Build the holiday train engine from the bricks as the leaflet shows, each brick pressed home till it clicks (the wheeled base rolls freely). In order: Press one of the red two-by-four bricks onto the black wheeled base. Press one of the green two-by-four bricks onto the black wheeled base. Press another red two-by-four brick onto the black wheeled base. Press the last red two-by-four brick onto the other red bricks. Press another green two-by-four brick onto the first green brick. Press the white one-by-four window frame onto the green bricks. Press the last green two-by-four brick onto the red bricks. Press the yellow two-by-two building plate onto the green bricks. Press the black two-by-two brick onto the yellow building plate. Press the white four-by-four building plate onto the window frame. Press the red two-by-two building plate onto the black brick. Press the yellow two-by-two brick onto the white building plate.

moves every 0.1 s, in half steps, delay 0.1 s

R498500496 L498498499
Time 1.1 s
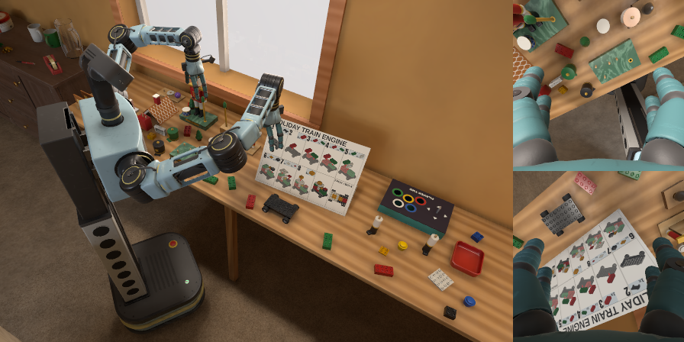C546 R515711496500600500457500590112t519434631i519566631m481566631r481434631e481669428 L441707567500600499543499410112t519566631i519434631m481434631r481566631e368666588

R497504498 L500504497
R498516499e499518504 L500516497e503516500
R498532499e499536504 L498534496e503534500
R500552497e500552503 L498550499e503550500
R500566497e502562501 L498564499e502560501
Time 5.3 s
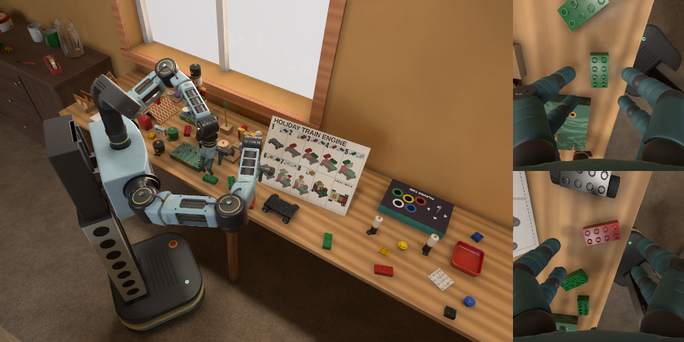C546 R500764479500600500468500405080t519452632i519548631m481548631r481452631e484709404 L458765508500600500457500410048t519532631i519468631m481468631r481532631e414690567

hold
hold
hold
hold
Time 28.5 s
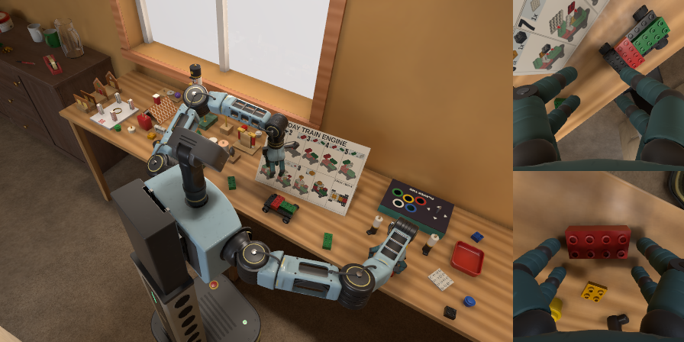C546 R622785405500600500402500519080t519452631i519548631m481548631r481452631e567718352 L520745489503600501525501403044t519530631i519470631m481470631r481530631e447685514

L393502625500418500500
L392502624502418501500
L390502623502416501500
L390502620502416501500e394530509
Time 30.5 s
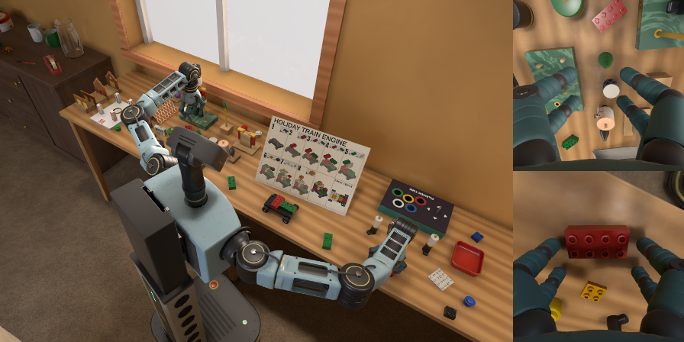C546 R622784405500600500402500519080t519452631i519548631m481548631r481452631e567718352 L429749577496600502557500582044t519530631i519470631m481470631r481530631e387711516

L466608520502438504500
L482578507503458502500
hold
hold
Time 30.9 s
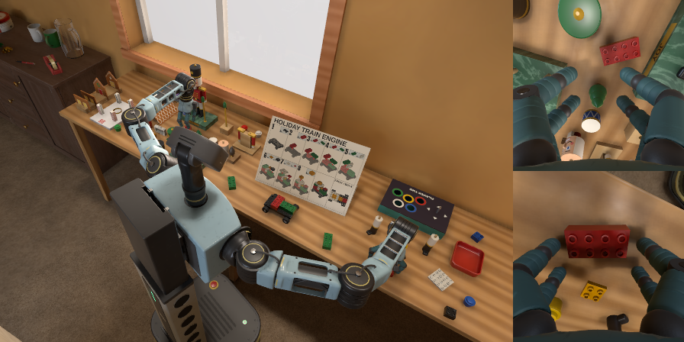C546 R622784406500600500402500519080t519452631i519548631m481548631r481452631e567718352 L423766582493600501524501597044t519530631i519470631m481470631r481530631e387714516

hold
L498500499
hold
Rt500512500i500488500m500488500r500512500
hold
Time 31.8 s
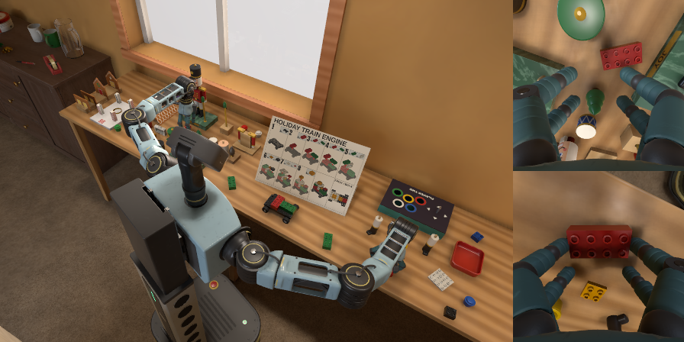C546 R622784405500600500402500519060t519463631i519539631m481535631r481465631e567718352 L422768582493600501521500598044t519530631i519470631m481470631r481530631e386715516

Rt500507499i500488499m500492499r500508499
Rt500523495i500467492m500476491r500524491
Rt500534489i500451481m500462480r500538480
Rt500536487i500448477m500463478r500537478
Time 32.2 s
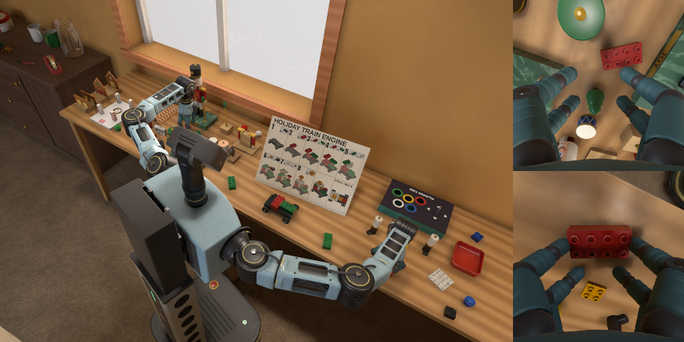C546 R622784405500600500402500519058t519464631i519539631m481522630r481478630e567718352 L422768582493600501521500598044t519530631i519470631m481470631r481530631e386715516

R498488499t500539485i500444473m500474483r500526483
R498470499500498500500t500538486m500479487r500521487
R488444506500492500500
R473416517500480500500
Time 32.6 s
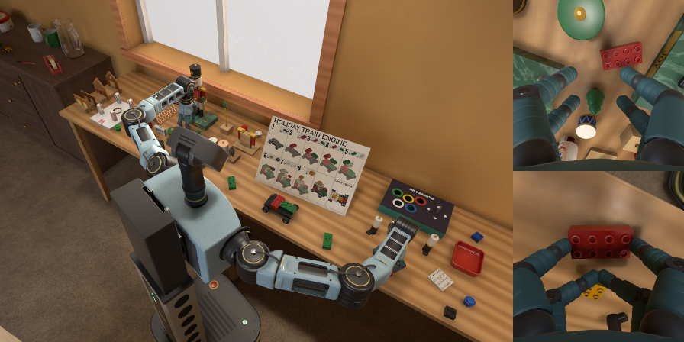C546 R622783405500600500402500519056t519466630i519539631m481505623r481495623e567717352 L422768582493600501521500598044t519530631i519470631m481470631r481530631e386715516

R447404535500472500500
R417412556500466500500
R393434571500462500500
R378456582499460502500
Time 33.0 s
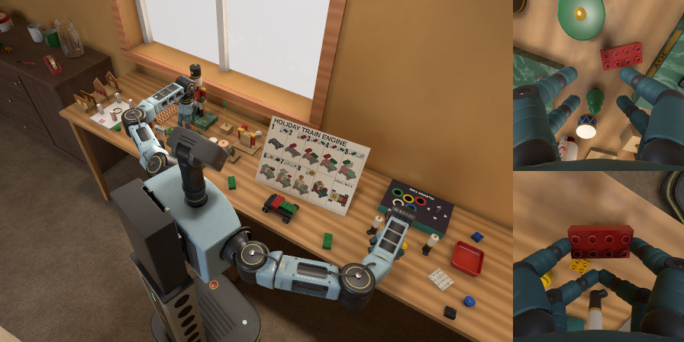C546 R615770410501600500400501507056t519466630i519539631m481505624r481495624e567713350 L422768582493600501521500598044t519530631i519470631m481470631r481530631e386715516

R370476588499460502500e505484526
R366490590500460503500
R364496591500460503500
R365500589500460503500
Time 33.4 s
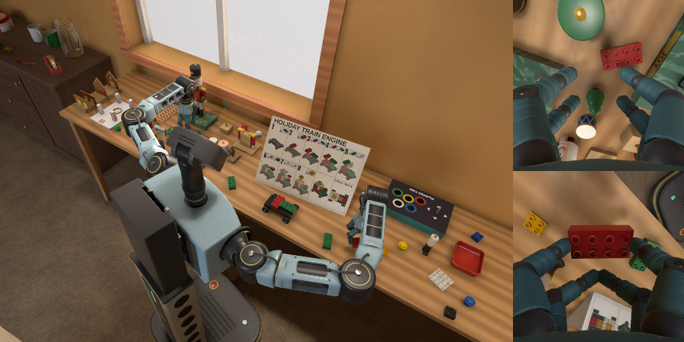C546 R595764424501600500401501485056t519466630i519539631m481505624r481495624e567711353 L422768582493600501521500598044t519530631i519470631m481470631r481530631e386715516

R364500591500460503500
R364500591500460503500
R364500591502460501500e504490590
R364502591500460500500e498486600
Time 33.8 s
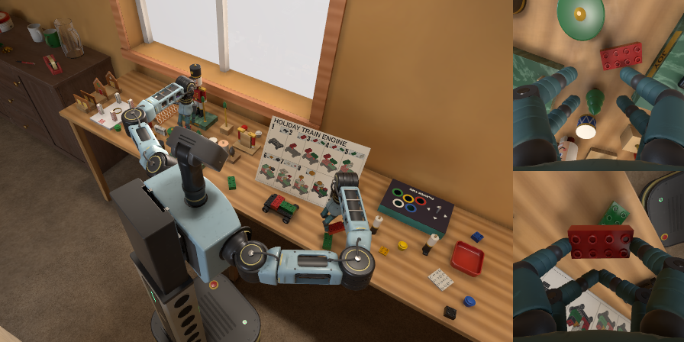C546 R574764439501600499407500464056t519466630i519539631m481505624r481495624e569710363 L422768582493600501521500598044t519530631i519470631m481470631r481530631e386715516

R364502591500460500500e491486610
R364502591499460502500
R365500589500460503500
R365502589500460503500
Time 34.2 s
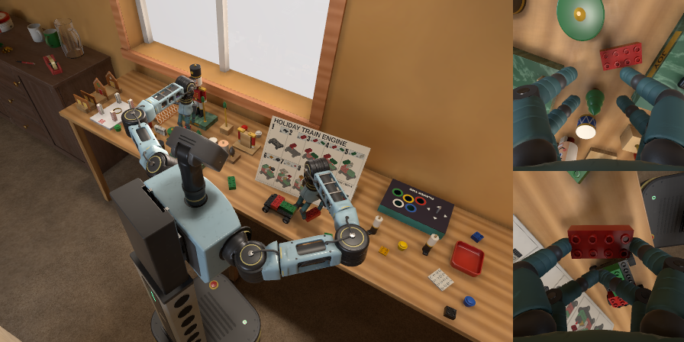C546 R553764454502600499417501444056t519466630i519539631m481505624r481495624e568708379 L422768582493600501521500598044t519530631i519470631m481470631r481530631e386715516

R365504589502460501500
R364506591502460501500
R372512582502464501500
R391522571502468501500
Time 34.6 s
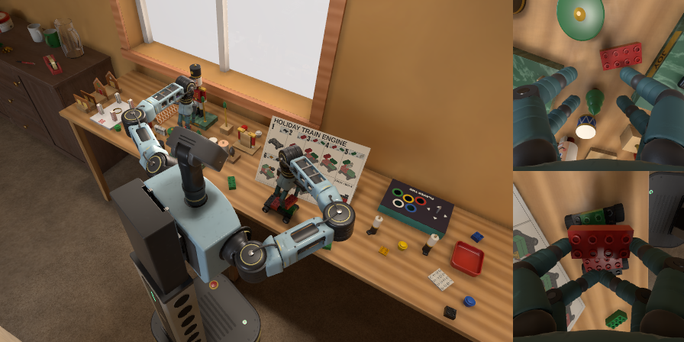C546 R532765469501600498431500427056t519466630i519539631m481505624r481495624e562707399 L422768582493600501521500598044t519530631i519470631m481470631r481530631e386715516

R420524551502476501500
R454516528
hold
R492502501
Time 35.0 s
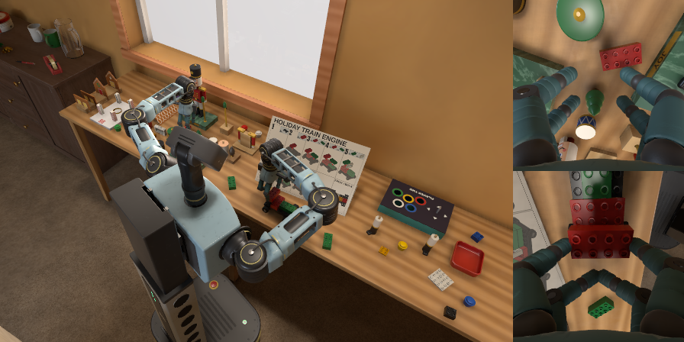C546 R517768478501600498443499418056t519466630i519539631m481505624r481495624e554709412 L422768583493600501521500598044t519530631i519470631m481470631r481530631e386715516

R497500498502498501500
hold
hold
R500512500502498504500
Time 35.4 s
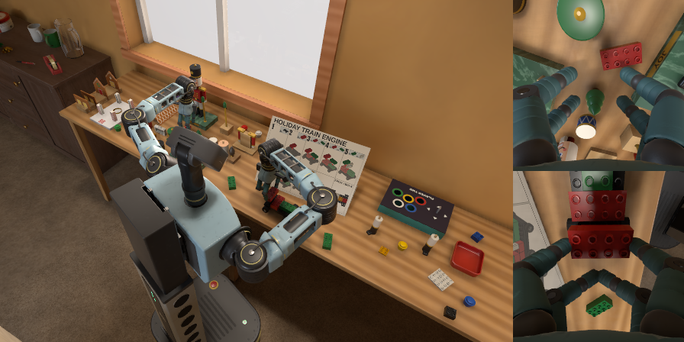C546 R516768479501600499444500417056t519466630i519539631m481505624r481495624e553709412 L422768582493600501521500598044t519530631i519470631m481470631r481530631e386715516

R502522501502496507500
R502528501
R503528500
R501526498
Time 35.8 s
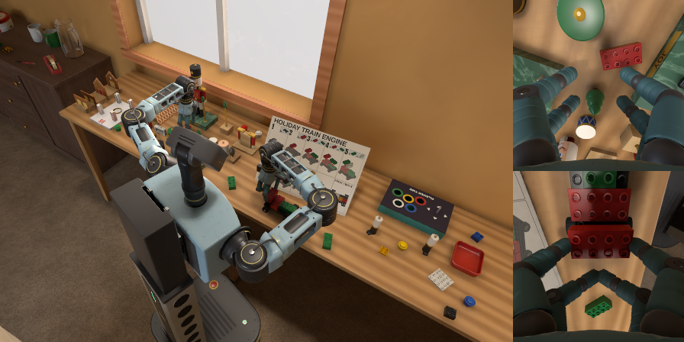C546 R516771479498600500445499416056t519466630i519539631m481505624r481495624e554711412 L422768582493600501521500598044t519530631i519470631m481470631r481530631e386715516

R500522497
R500514497
hold
hold
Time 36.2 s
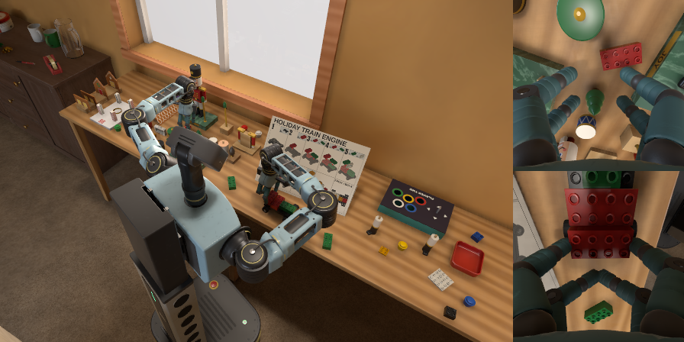C546 R517775479498600500446499416056t519466630i519539631m481505624r481495624e554713412 L422768582493600501521500598044t519530631i519470631m481470631r481530631e386715516

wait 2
R500500497i501444473
Ri501444473
R501500496i501444473
Ri501444473
R501500496i501444473
Ri501445473
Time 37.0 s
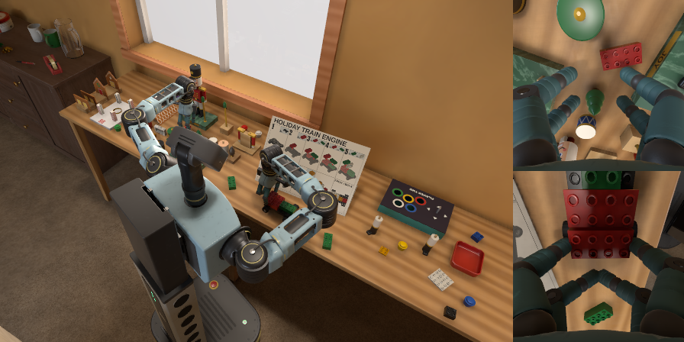C546 R517775479498600500446499416056t519466630i519539631m481505624r481495624e554713412 L422768582493600501521500598044t519530631i519470631m481470631r481530631e386715516

Ri501445473
Rt499537487i501445473
Ri501444473
R501498498i501445473
Ri501445473
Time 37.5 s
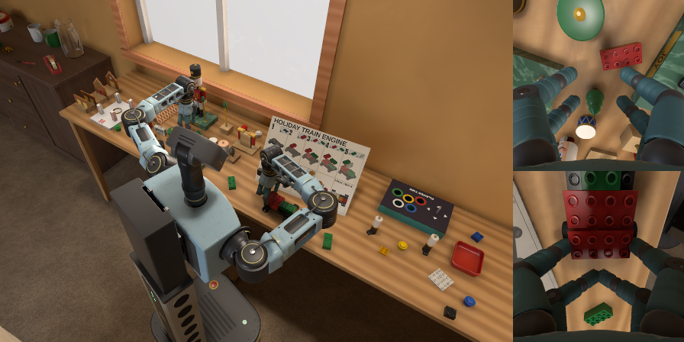C546 R517775479498600500446499416056t518466630i519539631m481505624r481495624e554713412 L422768582493600501521500598044t519530631i519470631m481470631r481530631e386715516

R501498498498500499500i501445473
R501502498i501445473
R500508497i501445473
R501516496
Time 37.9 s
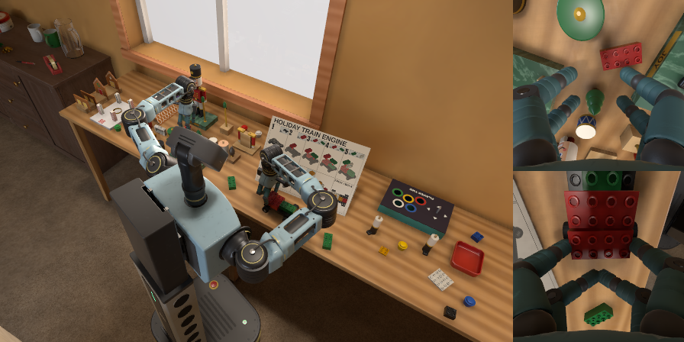C546 R517775479498600499446498416056t518466630i519539631m481505624r481495624e554713412 L422768582493600501521500598044t519530631i519470631m481470631r481530631e386715516

R501524496
R501534496
R500536497t501538486i500445474
R500536497
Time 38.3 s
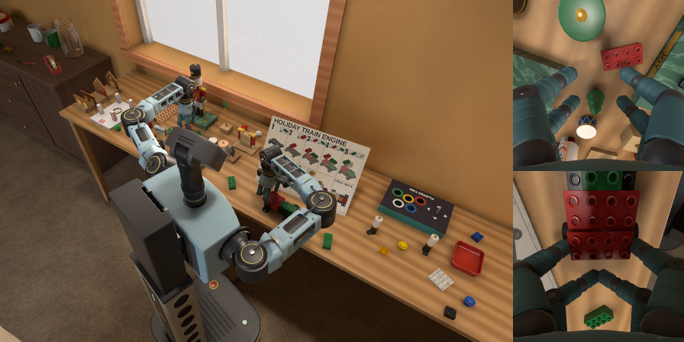C546 R517776479500600499446499416056t518466630i519538631m481505624r481495624e554714412 L422768582493600501521500598044t519530631i519470631m481470631r481530631e386715516

R500530497
R501516496
R501510496
hold
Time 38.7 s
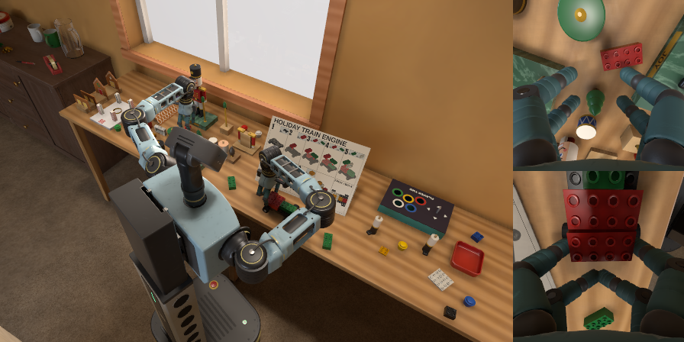C546 R517777479500600498446499416056t519467630i519539630m481505624r481495624e553714413 L422768582493600501521500598044t519530631i519470631m481470631r481530631e386715516

R498510496
hold
hold
hold
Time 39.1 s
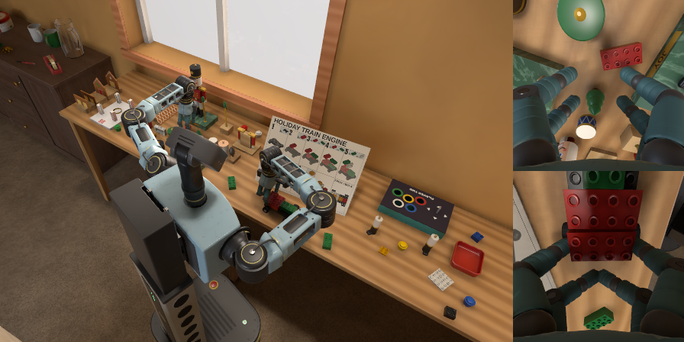C546 R517777479500600499446499416056t519467630i519539630m481505624r481495624e554714413 L422768582493600501521500598044t519530631i519470631m481470631r481530631e386715516

hold
hold
R501504496
R500498497
hold
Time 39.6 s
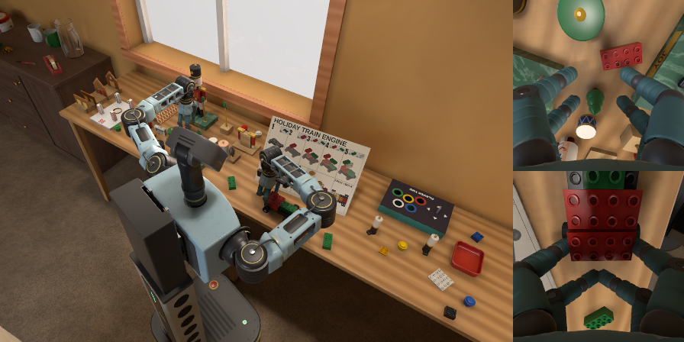C546 R517777479499600499446499416056t519467630i519539631m481505624r481495624e554714413 L422768582493600501521500598044t519530631i519470631m481470631r481530631e386715516

hold
hold
hold
hold
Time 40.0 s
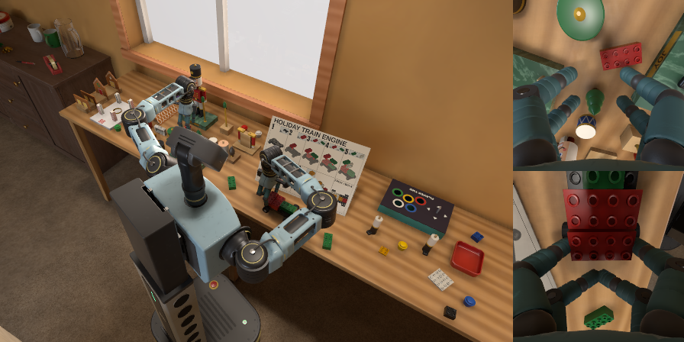C546 R517777479499600499446498416056t519467630i519539631m481505624r481495624e554714412 L422768582493600501521500598044t519530631i519470631m481470631r481530631e386715516

hold
R500498497502502501500
R501498496503502502500
hold
R501502496
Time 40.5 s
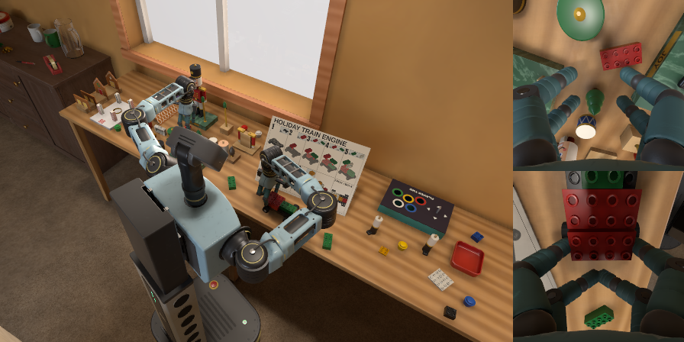C546 R517777479498600499445498416056t519467630i519539631m481505624r481495624e554714412 L422768583493600501521500598044t519530631i519470631m481470631r481530631e386715516

R500512497
R500522497
R500530497
R500536497499500502500
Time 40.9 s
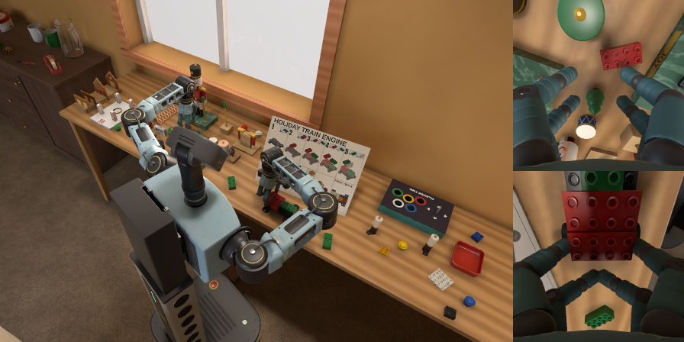C546 R517777479498600500445499417056t519467630i519540631m481505624r481495624e555714412 L422768582493600501521500598044t519530631i519470631m481470631r481530631e386715516

R500534497
R500528497
R501520496
R501512496
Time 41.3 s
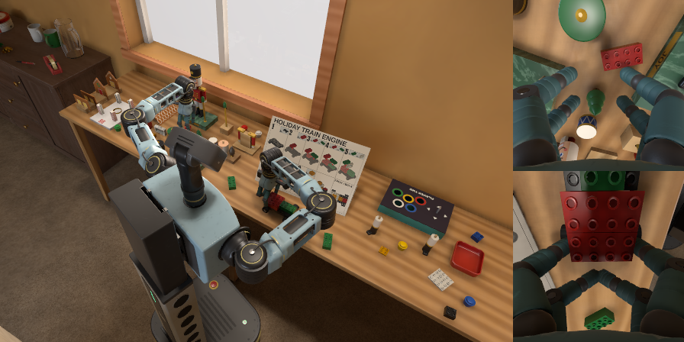C546 R517778479498600500445499416056t519467630i519540631m481505624r481495624e554715412 L422768582493600501521500598044t519530631i519470631m481470631r481530631e386715516

hold
R500512497
R500512497
hold
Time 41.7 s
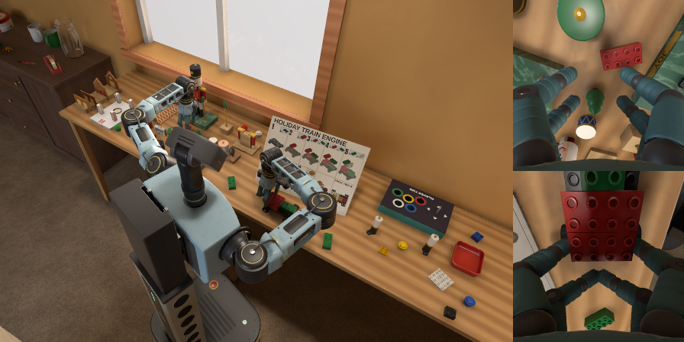C546 R517778479498600499445498416056t519467630i519540631m481505624r481495624e554715412 L422768582493600501521500598044t519530631i519470631m481470631r481530631e386715516

hold
hold
R501508496t499520496i500468493m500489494r500511494 L500516500
R501502496t500500499i500500499m500499500r500499500 L500534503
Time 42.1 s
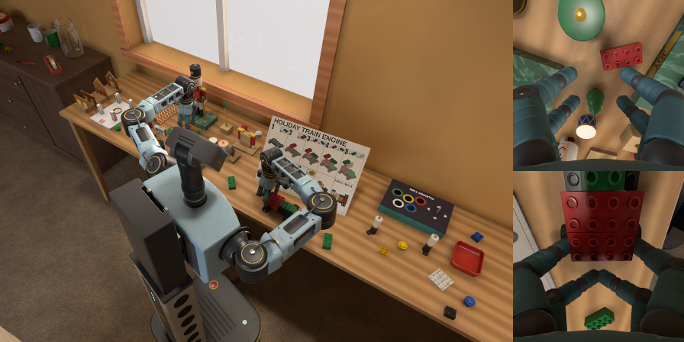C546 R517778479498600500445499416056t519467630i519540631m481505624r481495624e554715412 L422768582493600501521500598044t519530631i519470631m481470631r481530631e386715516

R500500497t500498500i500502500m500502500r500498500 L501550506
R500496497t500496500i500504500m500504500r500496500 L501554506
R500480497t500490501i500509501m500518504r500483504 L500546503500502500500
R502460494502502501500t500481501i500517500m500534506r500467506 L499538502
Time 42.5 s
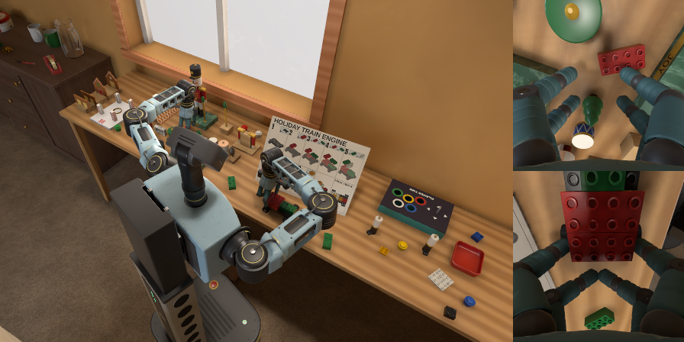C546 R517778479497600500445498417062t519464630i519543630m481507625r481492625e554715412 L422775583493600501521501598044t519530631i519470631m481470631r481530631e387715517

R517440480501514498500t500487501i500512501m500533506r500467506 L498530499
R538432461501530498500t499497501i500503500m500525503r500475503 L500524497
R569444434500548500500i500494500m500514500r500486500 L500518497
R591466413500558500500i500491500r500493500e553474400 L501512496
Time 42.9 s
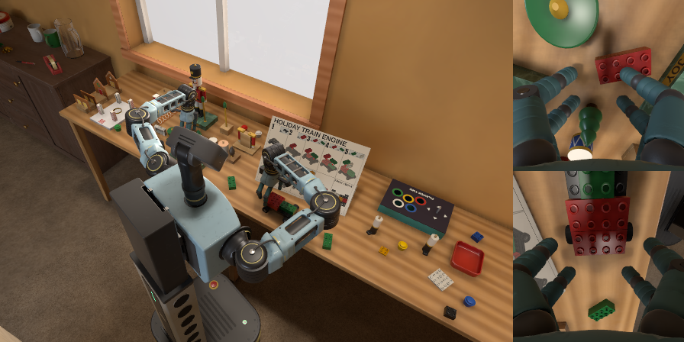C546 R519770477498600500440499420090t519450631i519556631m481539631r481461631e556711409 L422781584493600501521501598044t519530631i519470631m481470631r481530631e388715517

R607486398498566499500m500504500r500496500 L499504494496498499500
R614498393498568499500 L497498490491498496500
R615506391497570498500 L493496485485496494500
R614510393497570498500m500501500r500499500 L490494483480496493500
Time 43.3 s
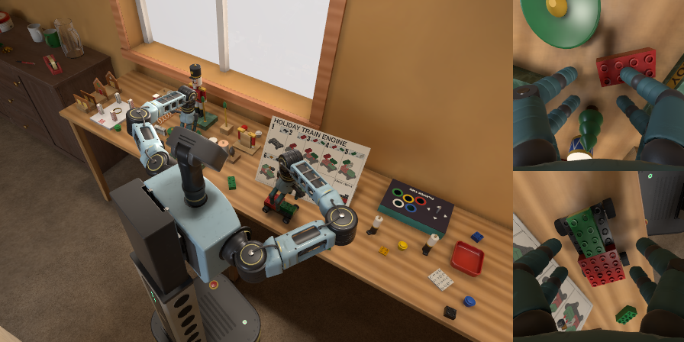C546 R535766463498600502417500445079t518453631i519548631m481546631r481454631e565708391 L422782584493600499521502598045t519531631i519470631m481470631r481530631e389715518

R614512393496572499500 L489494482478496493500t500499500
R615512391496572499500 L489494482476496492500
R615510391497572498500 L489494485479498492500
R612510391497568498500 L488494486480498493500t500498500
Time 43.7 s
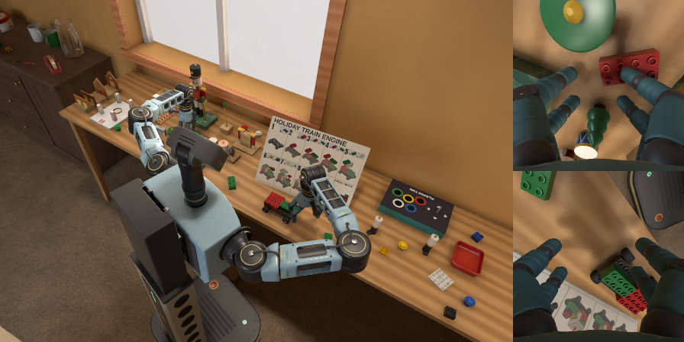C546 R553768446499600501402499481078t518453631i519547631m481547631r481453631e569709370 L421781581497599488519512597045t519531631i519470631m481470631r481530631e391714519

R600510405498562499500 L491494488
R582510419498552499500 L495490494
R555508446498534499500 L498484496
R530504470 L500480497t500501500
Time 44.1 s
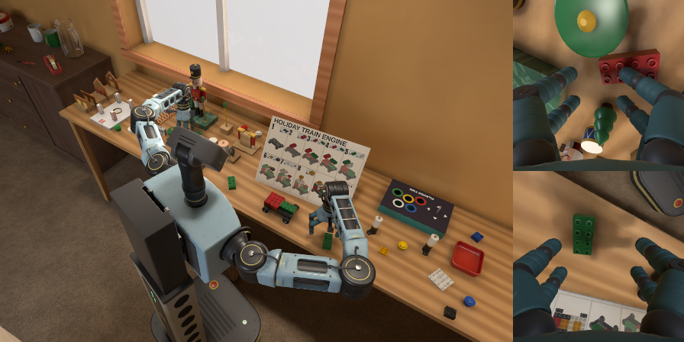C546 R570769431500600501401500515078t518453631i519547631m481547631r481453631e567712354 L419780579501598480519520596043t519529631i519470631m481470631r481530631e393714519

L500484497
hold
R501500496
L500496497
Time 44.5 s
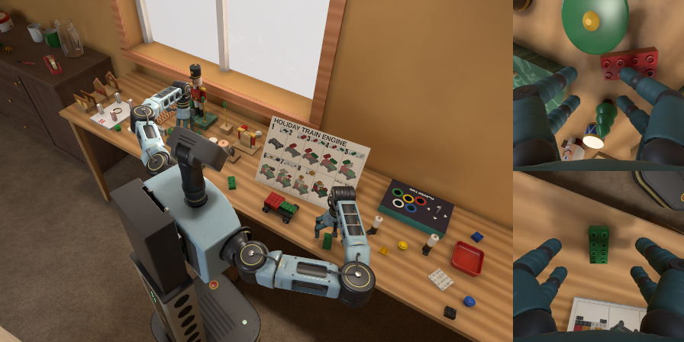C546 R573770427500600500403500523078t518453631i519547631m481547631r481453631e567712351 L419777579501598479519520596044t519530631i519470631m481470631r481530631e392714519

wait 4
L501498496
hold
hold
hold
L496470512512488501500t500506500i500494500m500494500r500506500
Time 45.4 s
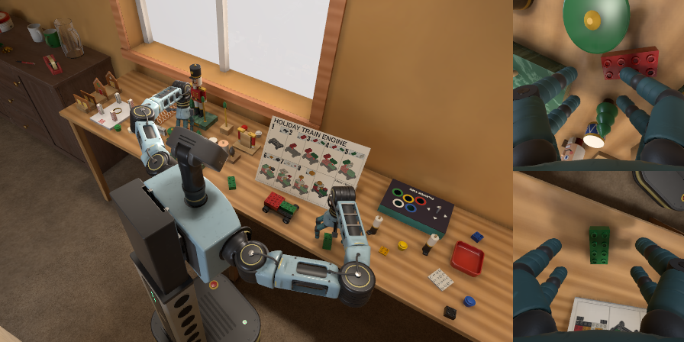C546 R573770427500600500403500523078t518453631i519547631m481547631r481453631e567712351 L420777579501598479519520596044t519530631i519470631m481470631r481530631e392714519

L491444528523478502500t500518500i500482500m500482500r500518500
L490422540532468504500
L488422541534468505500
L493442530525476503500
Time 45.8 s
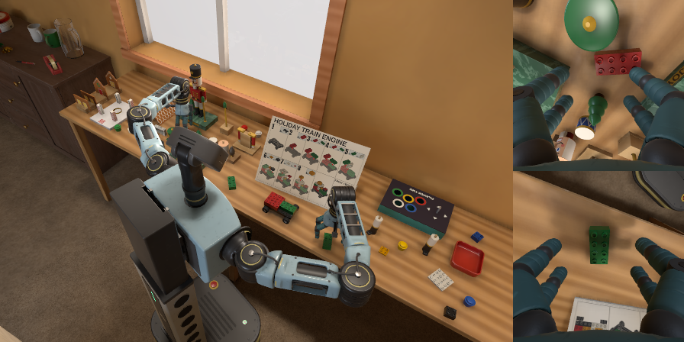C546 R573770427500600500403500523078t518453631i519547631m481547631r481453631e567712351 L419771583501599489510511599070t519544631i519458632m481458631r481542632e390714518

hold
hold
hold
hold
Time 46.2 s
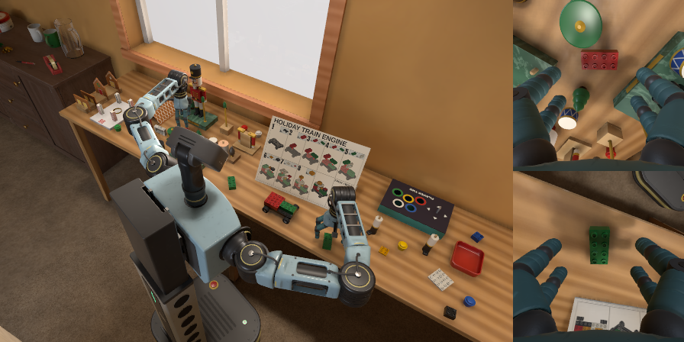C546 R573770427500600500403500523078t518453631i519547631m481547631r481453631e567712351 L418764587500600499499501600079t519548631i519452631m481453631r481547631e388713517

L500498497502500501500
hold
hold
hold
L510536497
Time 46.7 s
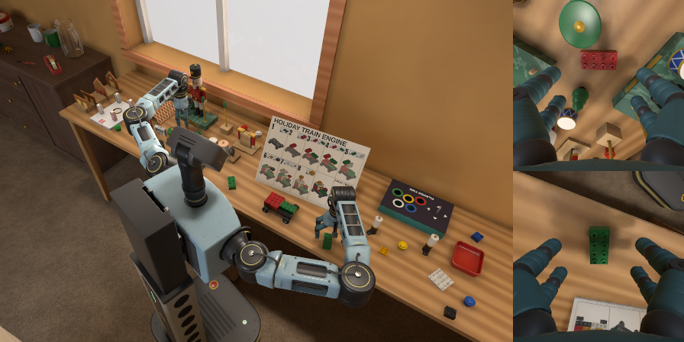C546 R573770427500600500403500523078t518453631i519547631m481547631r481453631e567712351 L418764587500600500499500600079t519548631i519452631m481452631r481548631e388713517

L520572497
L522598497
L517598497
L510580497
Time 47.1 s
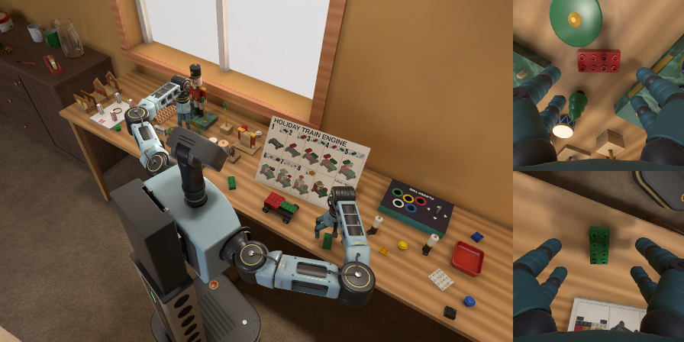C546 R573770427500600500403500523078t518453631i519547631m481547631r481453631e567712351 L420773587499600500499500600079t519548631i519452631m481452631r481548631e389714518

L502558497
L500532497
L500514497
hold
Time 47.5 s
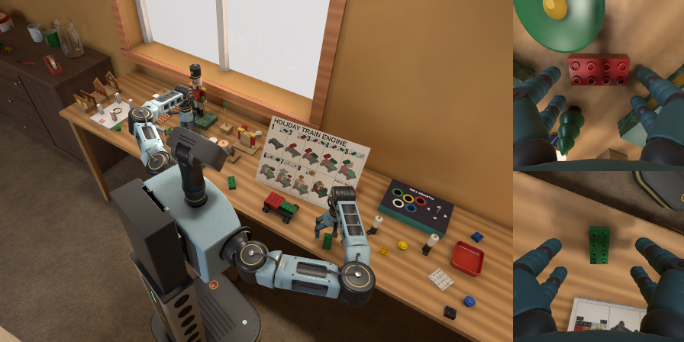C546 R573770427500600500403500523078t518453631i519547631m481547631r481453631e567712351 L421784587500600500499500600079t519548631i519452631m481452631r481548631e390715518

L500500497
hold
hold
Lt500488500i500511500m500512500r500488500
hold
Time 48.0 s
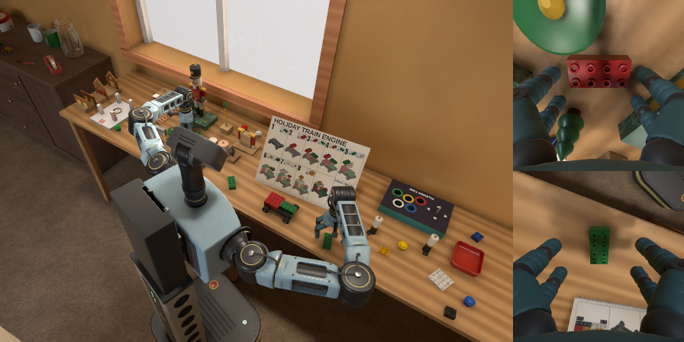C546 R573770427500600500403500523078t518453631i519547631m481547631r481453631e567712351 L421785587500600500499500600079t519548631i519452631m481452631r481548631e390716518

Lt500488500i500511500m500512500r500488500
Lt500488500i500511500m500512500r500488500
Lt500501500i500499500m500512500r500488500
Lt500502500m500512500r500488500
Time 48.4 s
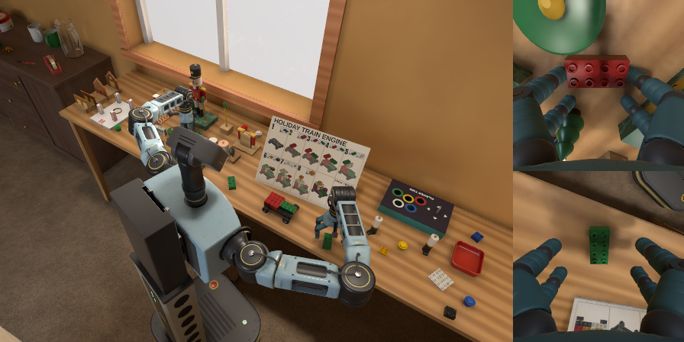C546 R573770427500600500403500523078t518453631i519547631m481547631r481453631e567712351 L421785587500600500499500600059t519536631i519460631m481467631r481533631e390716518

Lt500488498i500520497m500516496r500484496
Lt500472493i500540489m500531487r500469487
Lt500463487i500553477m500540476r500460476
Lm500531481r500469481
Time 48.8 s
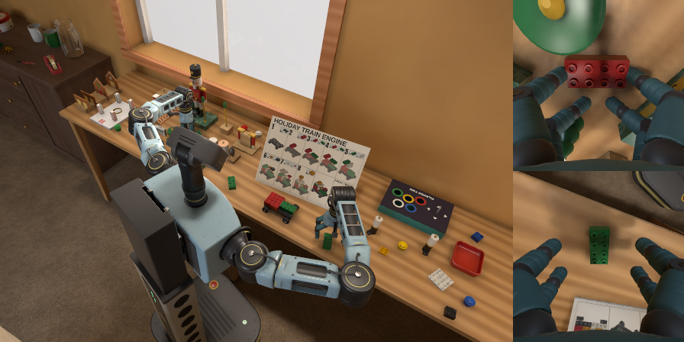C546 R573770427500600500403500523078t518453631i519547631m481547631r481453631e567712351 L421785587500600500499500600057t519534631i519461631m481490626r481510626e390716518

L500486497500502500500t500462485i500556473m500521486r500479486
L500468497t500462486m500521487r500479487
L506436492500504500500i500556474
L515402483501508498500
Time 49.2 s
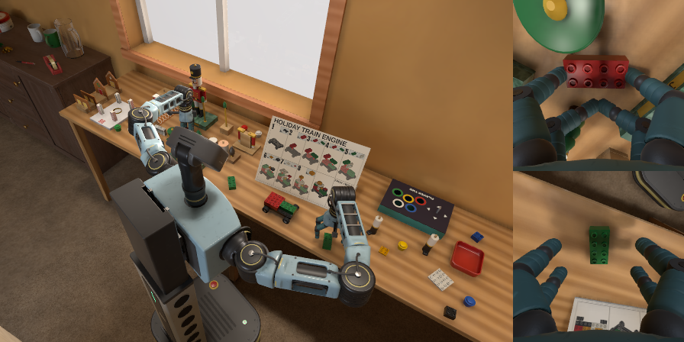C546 R573770427500600500403500523078t518453631i519547631m481547631r481453631e567712351 L421782587500600500500500600056t519533630i519461631m481495623r481505624e390715518

L530382463502512501500
L552378439500514500500
L573396415500516500500
L590422398500516500500
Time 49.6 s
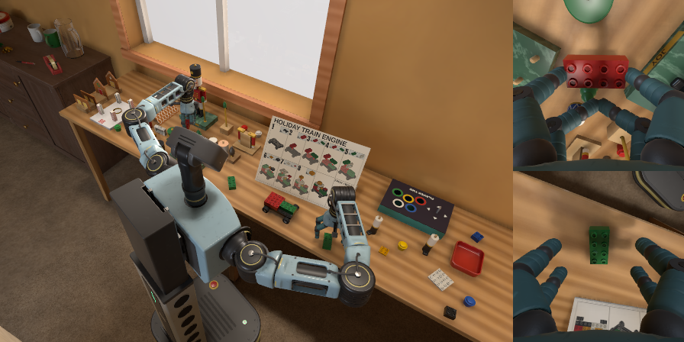C546 R573770427500600500403500523078t518453631i519547631m481547631r481453631e567712351 L427765581500600501506499600056t519533630i519461631m481495624r481505624e387715516

L601450383499518502500
L607472378499518502500
L611488373497516500500
L612496371497516500500
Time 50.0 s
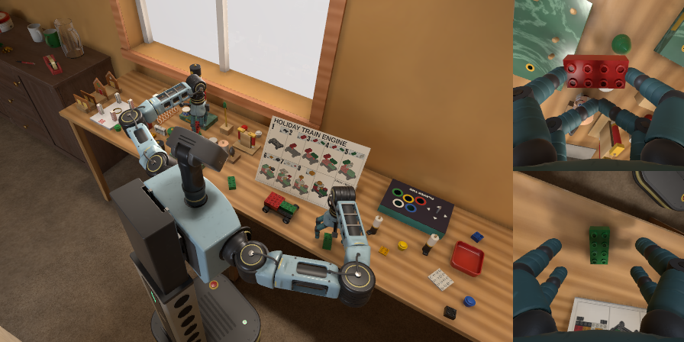C546 R573770427500600500403500523078t518453631i519547631m481547631r481453631e567712351 L443756564499600501515499599056t519533630i519461631m481495624r481505624e385715515

L613498370497516498500
L613500370497518498500e542468521
L615500371497518498500
L613500370498518499500
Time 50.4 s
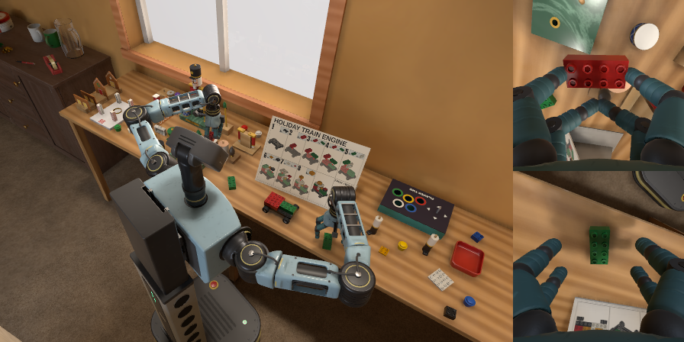C546 R574770427500600500403500523078t518453631i519547631m481547631r481453631e567712351 L461756544500600501524499597056t519533630i519461631m481495624r481505624e389712517

L613500370497516500500
L613502370496516499500
L613500370497516498500e609444521
L613500370497516498500
